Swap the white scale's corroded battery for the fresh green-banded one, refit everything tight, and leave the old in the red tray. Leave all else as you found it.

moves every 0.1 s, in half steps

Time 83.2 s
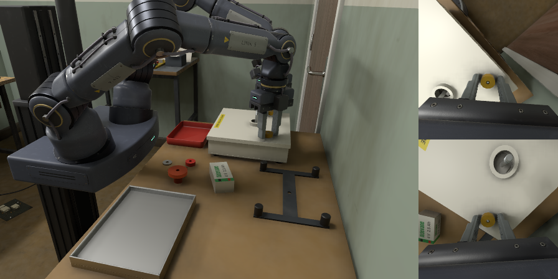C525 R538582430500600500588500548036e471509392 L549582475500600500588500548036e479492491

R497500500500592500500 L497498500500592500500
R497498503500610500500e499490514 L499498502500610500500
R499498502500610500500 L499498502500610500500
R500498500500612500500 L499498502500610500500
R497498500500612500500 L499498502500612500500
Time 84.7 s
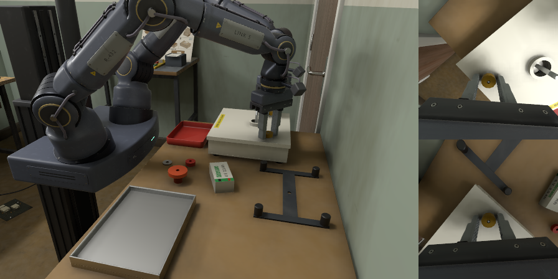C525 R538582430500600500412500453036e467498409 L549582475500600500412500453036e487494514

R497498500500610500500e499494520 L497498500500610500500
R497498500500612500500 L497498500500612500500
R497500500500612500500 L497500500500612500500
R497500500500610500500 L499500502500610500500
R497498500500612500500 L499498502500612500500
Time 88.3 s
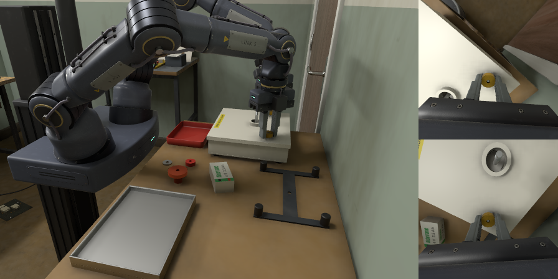C525 R538582430500600500590500543026e471508393 L549582474500600500590500543025e479492492

R497498503500474500500 L498498506500474500500
R497498503500494500500 L497498503500494500500
hold
hold
hold
hold
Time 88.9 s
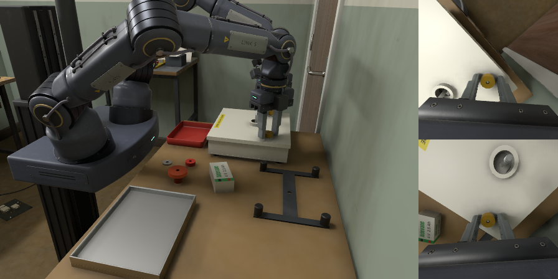C525 R538581430500600500588500548036e471509392 L549582475500600500588500548036e479492492

R499500502500546500500e500500503 L497498500500546500500
R499500502500592500500 L497498500500592500500
R499498502500608500500 L499498502500608500500
R497498500500610500500 L499500502500610500500
R497498500500610500500 L498500499500610500500
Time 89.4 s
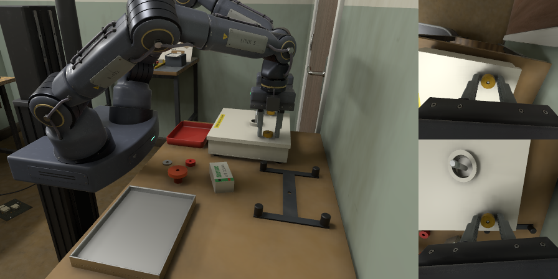C525 R538582430500600500599500486036e470506395 L549582475500600500599500486036e481491498

R497498500500612500500e497490516 L497498500500612500500
R497498500500614500500 L497498500500612500500
R497498500500612500500 L497498500500612500500
R499498502498610499500 L497498500500610500500
R497500500500610500500 L499500502500610500500
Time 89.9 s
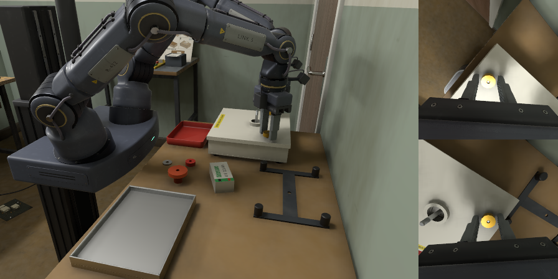C525 R538582430500600500528500404036e469502401 L549582475500600501528501404036e484492506

R497498500500612500500 L498500499499612502500
R498498499500610500500e499492517 L498498499499610502500
R500498500500612500500 L499498502500612500500
R497500500500610500500 L497498500498610499500
R497498500500610500500 L497500500500610500500
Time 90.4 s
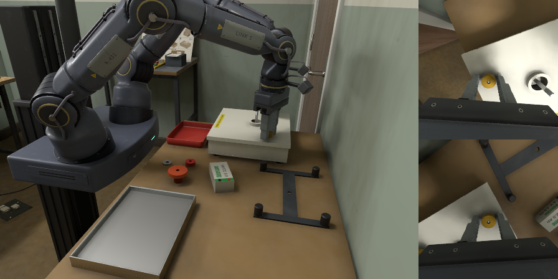C525 R538582430500600500431500428036e468498407 L549582475500600500430500428036e487493513

R497498500500610500500 L497498500500610500500
R497498500500612500500 L498498499500610500500
R497498500498612499500 L500498500498612499500
R498498499498610499500e501496521 L497500500500612500500
R498500499500610500500 L497500500500610500500
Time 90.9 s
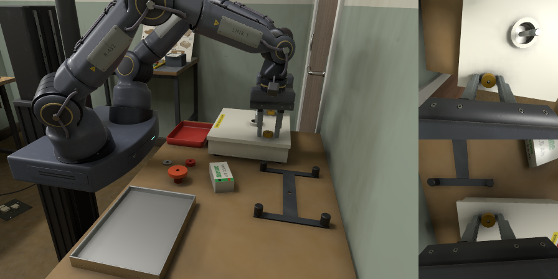C525 R538582430500600500403500523036e466496414 L549582475500600500403500524036e490496519

R497500500500612500500 L498500499500612500500
R499498502500602500464 L498498499500602500464
R499498502500568500500 L497498500500568500500
R498498499500528500500 L497498500498528499500
hold
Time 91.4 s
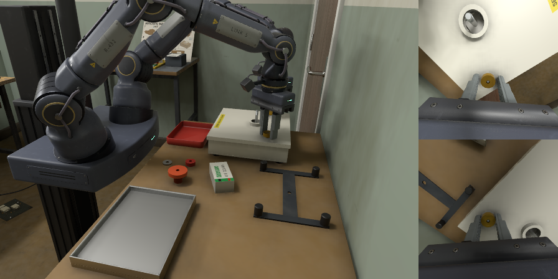C525 R539582430499600500443499582027e466495419 L549582475500600500443500582036e492499523

hold
hold
hold
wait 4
L497500497
hold
